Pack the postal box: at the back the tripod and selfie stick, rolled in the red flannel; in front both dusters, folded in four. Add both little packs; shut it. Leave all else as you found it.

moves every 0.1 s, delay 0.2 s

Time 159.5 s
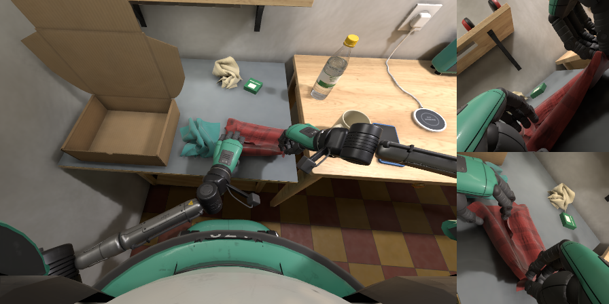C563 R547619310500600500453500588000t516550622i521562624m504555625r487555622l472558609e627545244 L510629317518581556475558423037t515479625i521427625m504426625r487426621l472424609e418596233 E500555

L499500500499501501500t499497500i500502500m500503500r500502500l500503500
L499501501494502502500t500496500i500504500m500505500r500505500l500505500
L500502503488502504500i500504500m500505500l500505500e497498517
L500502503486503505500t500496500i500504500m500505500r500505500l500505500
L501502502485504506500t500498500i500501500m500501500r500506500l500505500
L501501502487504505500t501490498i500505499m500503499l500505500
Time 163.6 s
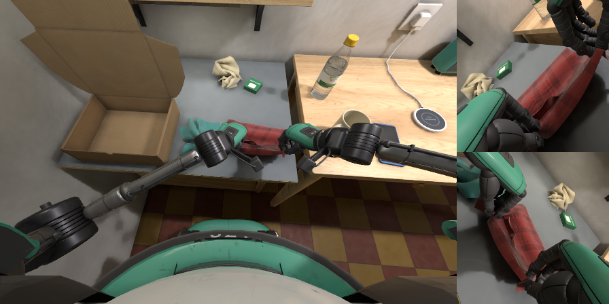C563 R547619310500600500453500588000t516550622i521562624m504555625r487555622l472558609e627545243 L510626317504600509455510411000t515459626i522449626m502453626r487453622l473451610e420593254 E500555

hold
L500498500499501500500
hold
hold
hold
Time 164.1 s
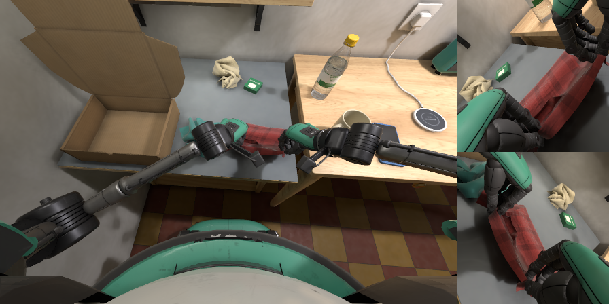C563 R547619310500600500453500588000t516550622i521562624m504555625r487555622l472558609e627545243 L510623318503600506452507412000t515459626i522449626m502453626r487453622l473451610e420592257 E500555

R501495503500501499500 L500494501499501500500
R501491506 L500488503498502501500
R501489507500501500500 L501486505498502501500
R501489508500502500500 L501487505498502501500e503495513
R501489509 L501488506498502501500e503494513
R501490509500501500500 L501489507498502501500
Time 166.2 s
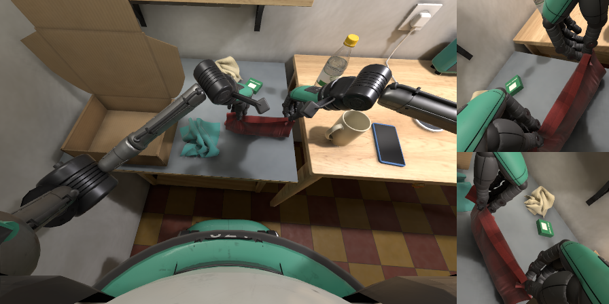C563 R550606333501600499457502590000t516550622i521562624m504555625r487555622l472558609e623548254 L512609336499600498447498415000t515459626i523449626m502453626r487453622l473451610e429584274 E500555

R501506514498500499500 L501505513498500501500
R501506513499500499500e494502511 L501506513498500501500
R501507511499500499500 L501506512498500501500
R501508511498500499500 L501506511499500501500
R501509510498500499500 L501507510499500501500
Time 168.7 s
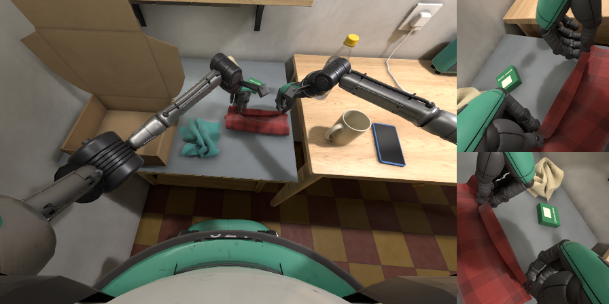C563 R552624353506599488457514589000t516550622i521562624m504555625r487555622l472558609e610558270 L514625356492599488447486416000t515459626i523449626m502453626r487453622l473451610e444578283 E500555

R500507502 L500507502
R500507502 L500507502
R500508502 L500508502
R500508501 L500508502
hold
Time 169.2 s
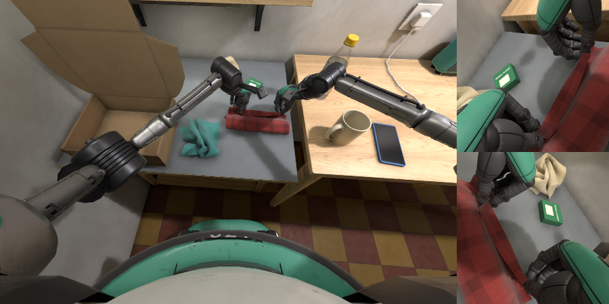C563 R552628355506599488457514589000t516550622i521562624m504555625r487555622l472558609e608559271 L514628358492599488447486416000t515459626i523449626m502453626r487453622l473451610e445578283 E500555

L500501500
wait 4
Rt502520489 Lt504467485i496519491
R500500500t501512494i499492498m501496498r500501500l500501500 Lt503476490i497513495m502504497r500496500l499496500
Rt500495500i499496500m500502500r500504500l500504500 Lt501494496i498500498m502493499r500493500l499493500
Rt499484502i500499501m500506500r500506500l501506500 Lt500507499i499490501m501488500r500488501l499487500
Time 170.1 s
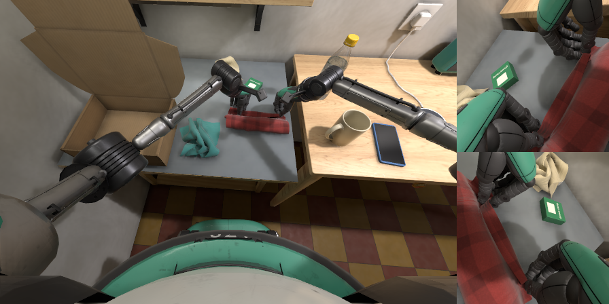C563 R552630355506599488457514589000t516550622i521562624m504555625r487555622l472558609e608560271 L514630358492599488447486416000t515459626i523449626m502452626r487453622l473451610e446579283 E500555

Rt499482502i500500501m500506501 Lt501510499i499490499m501488500r501492499l500490500
Rt499485502m500505501 Lt501512500i500490499m501490500r500492500l500495499
Rt500494500l500501500 Lt500506500i500496499m501496500l501496500
Rt500499500 Lt500502500i500499500m500499500
Rt500501500 Li500502500l500497500
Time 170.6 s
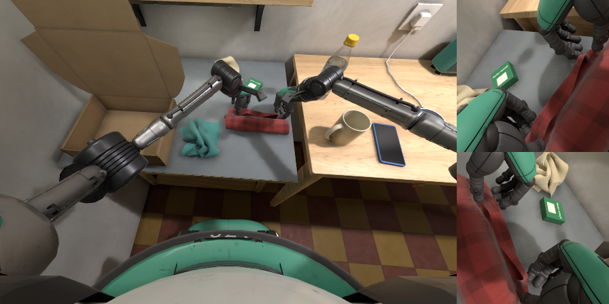C563 R552630355506599488457514589015t515532624i521561626m504561625r487561622l473564609e608560271 L514630358492599488447486416015t515468624i521438625m504438625r488441621l472439609e446579283 E500555

Lr500499500
Rm500499500 Li500501500
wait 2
R500496503 L500496501
R500492505499500500500 L500492503
R500490504 L500490504
R500490502 L500491502t500499500
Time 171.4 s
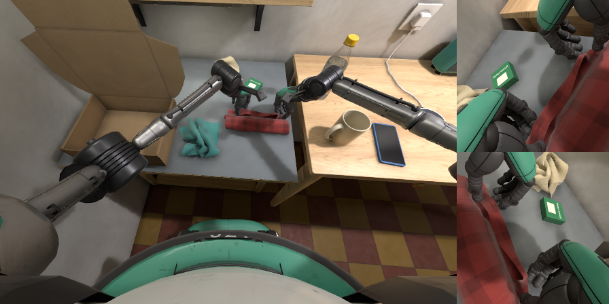C563 R552629355506599488457514589014t515532624i521561626m504561626r487561622l473564610e608560272 L514630358492599488447486416015t515468624i521439625m504438625r487438622l472436609e446578283 E500555

R500490501 L500490501
R499489500 L500489500500499499500
R499488498502500501500 L498489499501499498500
R500486496504500502500 L497489497503500498500
R500486493504500502500 L495489495504500498500
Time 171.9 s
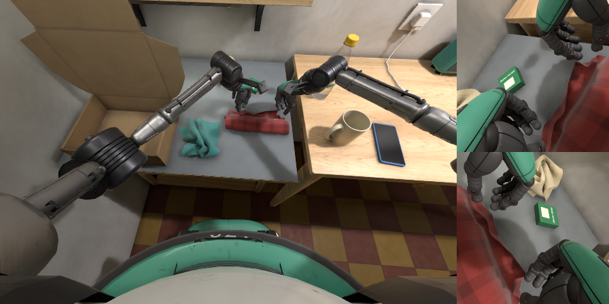C563 R552624357506599487457515589014t515532624i521561626m504561626r487561622l473564610e608559273 L514624360493599489447486416014t515467624i521439625m504438625r487438622l472436609e445577285 E500555

R499485490504500502500 L493489493504500498500e482503495
R499485487504500502500 L491488491504500498500
R498484485504500502500 L489488489504500497500
R498483483504500502500 L488488488503500497500
R498483482503500502500 L489488488503501498500
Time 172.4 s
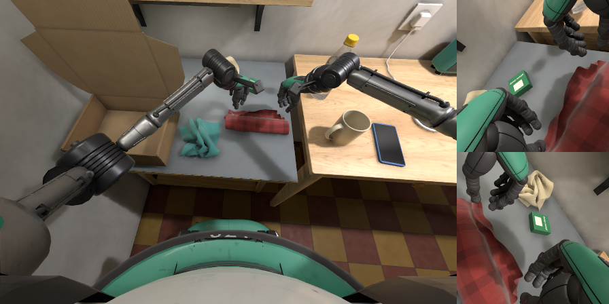C563 R552617353503600494457506590014t515532624i521561626m504561626r487561622l473564610e613556267 L512619357497600496447494415014t515467624i521439625m504438625r487438622l472436609e438579282 E500555

R499489488502500502500 L493493492
hold
L500500500500500500500
hold
hold
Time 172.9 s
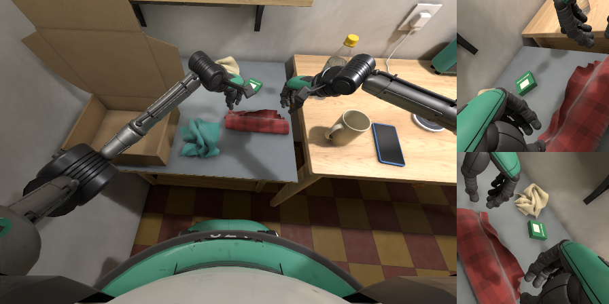C563 R551610347500600500457500590014t515532624i521561626m504561626r487561622l473564610e618553262 L507614353500600500447500415014t515467624i521439625m504438625r487438622l472436609e430581278 E500555

R502494487501498500500 L500499500500499500500t500504500i500497500m500497500r500497500l500497500
R504488475502496501500 L500498500t500509500i500491500m500492500r500491500l500491500
R505486470502496501500 L501498499500499500500t500514500i500486500m500487500r500487500l500488500
R505488470501496501500 L501498499500499500500t500517500i500483500m500483500r500483500l500486500
R505489471501496501500 L501499499500499500500t500518500i500482500m500482500r501487500l500482500
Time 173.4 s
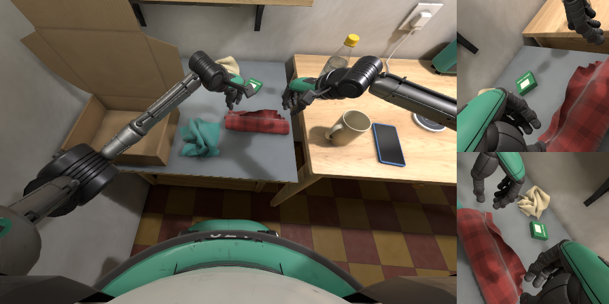C563 R552608342499600501454498589014t515532624i521561626m504561626r487561622l473564610e621550257 L507614353500600500447500415020t515471624i521436625m504435625r487435622l472433609e431581278 E500555

R505490472502495501500 L501499499t500516500i500485500m500485500r500486500l501485499
R504491472502495501500 L501499498500499500500t500510500i500491500r500490500l501491499
R504492472501496501500 L501499497
R504494472501496501500 L502500497500499500500l500499500
R504495472502495502500 L502500497500498500500
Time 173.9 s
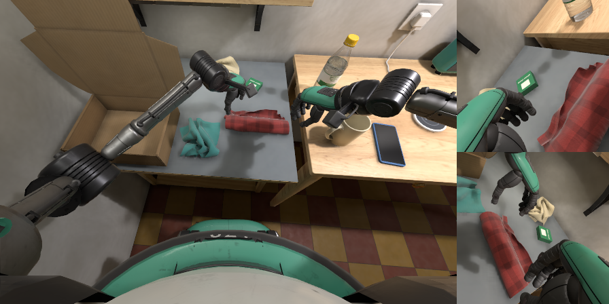C563 R554602326497600505448494585014t515532624i521561626m504561626r487561622l473564610e628540244 L508613352500600500449500414068t515494624i521412625m504412626r487413622l473410609e431581278 E500555

R504497471502495502500 L505500497500496500500
R505498470502496502500 L508499496500493500500
R505498468501496502500 L512499494500491500500
R504498474501497502500e498480477 L513500493500491500500
R502500486e499491487 L510500495500494500500
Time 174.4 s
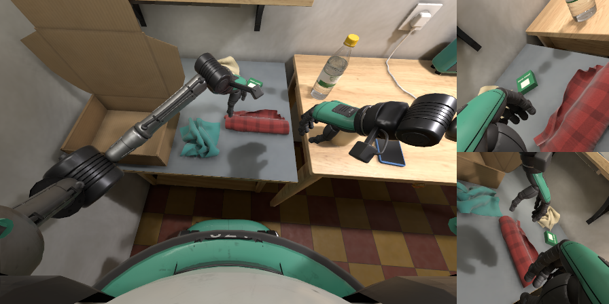C563 R557600311494599509441489580014t515532624i521561626m504561626r487561622l473564610e630526231 L510613350500600500455500411070t515496624i521411625m504411625r487410622l473409609e433582278 E500555

R500500497500499500500
hold
hold
R504488508499502499500 L501500499500499500500
R509476516498503499500 L502500498500498500500
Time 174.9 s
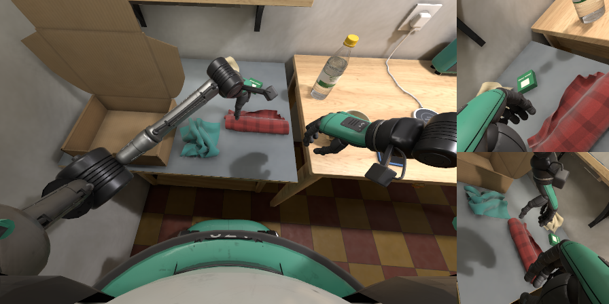C563 R557600304492599510439488578014t515532624i521561626m504561626r487561622l473564610e630521225 L514614349500600500463500407070t515496624i521411625m504411625r487410622l473409609e437584277 E500555

R510472519498503499500 L504500498500498500500
R510473519498503498500 L505501498500498500500
R511475519498503498500 L506501498500497500500
R512476520498504499500 L507501497500497500500
R514477521498504499500 L509501497500496500500
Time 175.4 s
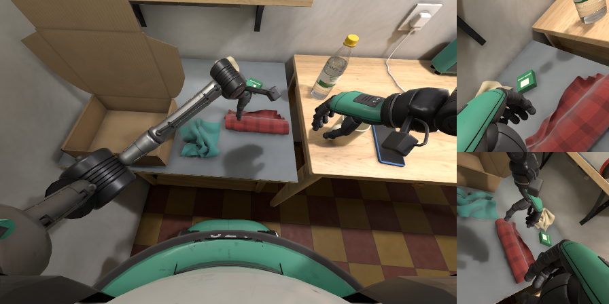C563 R562589311495600507442491581014t515532624i521561626m504561626r487561622l473564610e630521225 L515614348500600500466500406070t515496624i521411625m504411625r487410622l473409609e438584277 E500555

R516477523498504498500 L510501497500494500500
R518479523498505498500 L512502496500493500500
R518480523497505498500 L513503496500493501500
R515484519497505498500 L515503496500493501500
R511489514498504498500 L516505496500493500500
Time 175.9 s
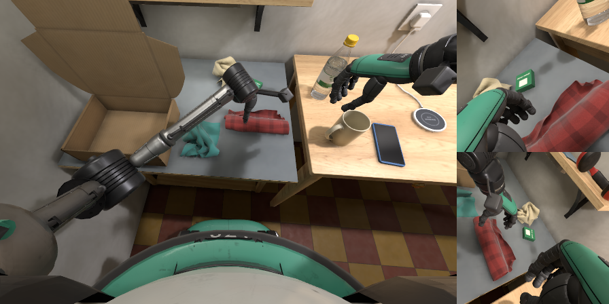C563 R570577323498600503448496586014t515532624i521561626m504561626r487561622l473564610e630524230 L520615346500600500475500403070t515496624i521411625m504411625r487410622l473409609e444585277 E500555

R507494508499503499500 L516512495501492500500
R504498504 L515518494501492500500
L510512495500495500500
L504504498500498500500
hold
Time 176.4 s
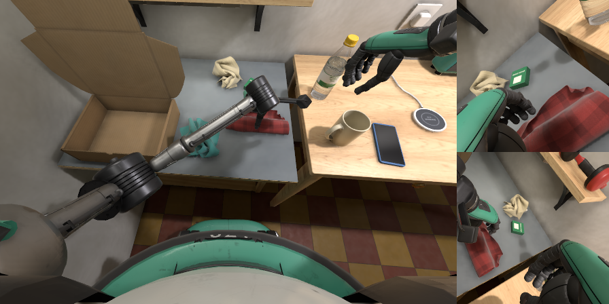C563 R575572329500600500454500589014t515532624i521561626m504561626r487561622l473564610e630528236 L529620344500600500489500401070t515496624i521411625m504411625r487410622l473409608e453586275 E500555

hold
hold
L500502500
L500505500
L500506500
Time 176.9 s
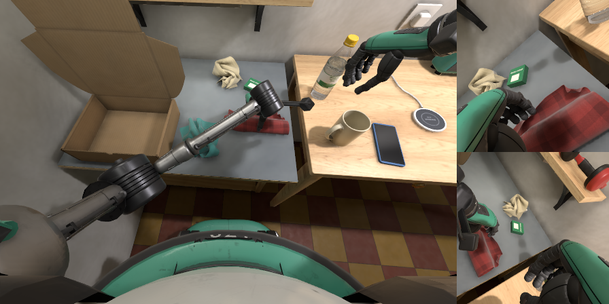C563 R575572329500600500454500589014t515532624i521561626m504561626r487561622l473564610e630528236 L530621343500600500490500400070t515496624i521411625m504411625r487410622l473409609e454586275 E500555

L500505500
L500505500
L500505500
L500505500
L500505500
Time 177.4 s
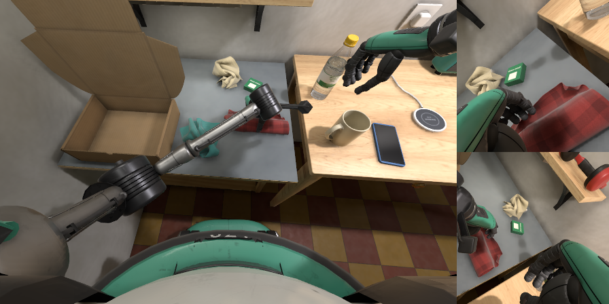C563 R575572329500600500454500589014t515532624i521561626m504561626r487561622l473564610e630528236 L530624343500600500490500400070t515496624i521411625m504411625r487410622l473409608e454586274 E500555

L500506500
L500506500
L500505500
L500505500
L500505500
